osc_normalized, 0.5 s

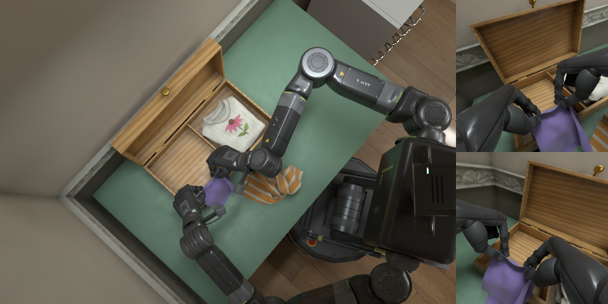R 567 62 885, 17 37 -91, 94 -34 4, 0, tips 17 36 125, 24 49 125, 6 53 124, -10 43 56, -22 42 51. L 598 132 886, -18 -37 -91, -86 51 -3, 0, tips 18 -35 125, 25 -48 125, 6 -49 124, -10 -43 56, -22 -42 51. Base. Camera 496 171 2115, 4 -15 -99, -96 -28 0

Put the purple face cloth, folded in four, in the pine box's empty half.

[0.199, -0.097, -0.172, 0.016, 0.050, 0.004, 1.00, 0.000, 0.000, 0.000, 0.000, 0.000, 0.000, 0.000, 0.000, 0.000, 0.000, 0.000, 0.000, 0.000, 0.000, 0.000, 0.206, -0.092, -0.176, 0.030, 0.039, 0.000, 1.00, 0.000, 0.000, 0.000, 0.000, 0.000, 0.000, 0.000, 0.000, 0.000, 0.000, 0.000, 0.000, 0.000, 0.000, 0.000, 0.000, 0.000, 0.000]
